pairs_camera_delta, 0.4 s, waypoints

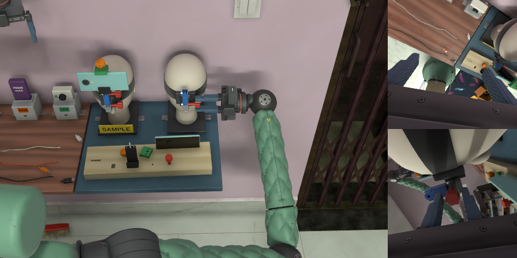R 16 -82 1446, -100 1 1, 1 73 69, 32. L -517 -249 1270, 1 69 73, 96 -20 18, 110. Camera 1184, -1 -69 -73

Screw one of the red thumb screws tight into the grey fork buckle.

R: position x=+1 y=+0 z=+0 rotation rx=+8.3 ry=-0.4 rz=-0.2 grip=-18 | L: position x=+0 y=+0 z=+0
